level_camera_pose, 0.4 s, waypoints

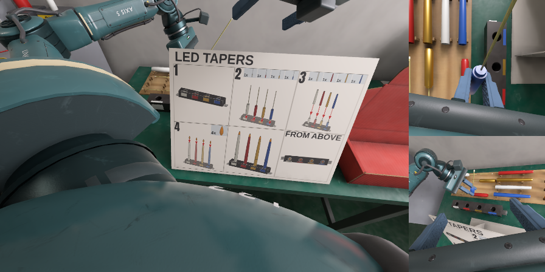R 114 108 371, -40 64 65, 92 25 31, 110. L -26 312 521, 39 91 -12, -30 0 -95, 19. Base. Head 46 52. Camera 429, 0 78 62, 100 0 0
R528527343460564565592525531110 L493578380539591488470500405019 B500500500 E500500

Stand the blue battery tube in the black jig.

L512574367572563470460501408000
